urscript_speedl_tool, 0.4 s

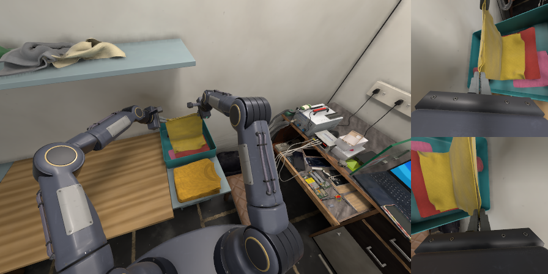R -39 566 714, -30 81 50, -24 -57 78, 3. L -235 565 651, 36 70 62, 24 57 -78, 2. Base. Camera 1570, 0 73 68, 100 0 0

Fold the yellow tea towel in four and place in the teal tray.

speedl(in_tool([-0.013, -0.023, 0.098, 0.01, 0.00, 0.00]), a=5) # right
rq_move(241) # right
speedl(in_tool([-0.052, 0.022, 0.085, -0.03, -0.05, -0.01]), a=5) # left
rq_move(250) # left
set_base([0.000, 0.000, 0.000])
